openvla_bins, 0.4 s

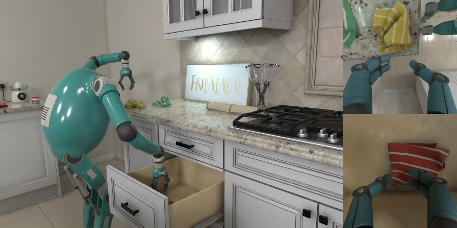R -59 441 1619, 7 97 22, -79 19 -58, 36, tips 0 -27 146, 12 26 147, -12 26 146. L -329 -194 2059, 4 98 17, -85 13 -52, 41, tips 0 30 145, 12 -28 147, -12 -29 146. Base. Camera 1242, -3 -98 -19

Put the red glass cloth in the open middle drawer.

126 126 126 129 128 126 72 128 128 128 128 128 128 128 128 128 128 128 128 128 128 128 83 128 128 128 128 128 128 128 128 128 128 128 128
